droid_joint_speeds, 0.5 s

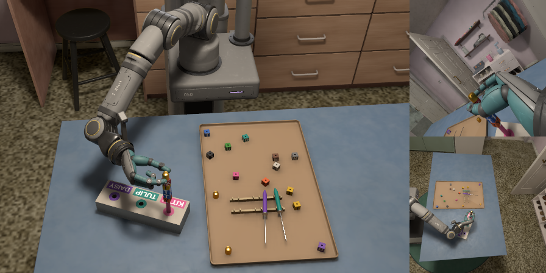R joints 26 58 -10 65 -74 -75 145, 651 -122 1013, 27 96 -6, 96 -27 -1, 10, tips 12 23 104, 13 56 105, 6 37 62. Torso joints 515. Base. Camera 1356 -87 1852, -70 6 -71, 8 100 0

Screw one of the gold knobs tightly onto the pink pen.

[0.00, -0.03, 0.00, 0.05, 0.02, 0.03, -0.02, 0.93, 0.002, 0.010, 0.000, 0.000, 0.000, 0.000, 0.000, 0.000, 0.000, 0.000, 0.000, 0.000, 0.000]
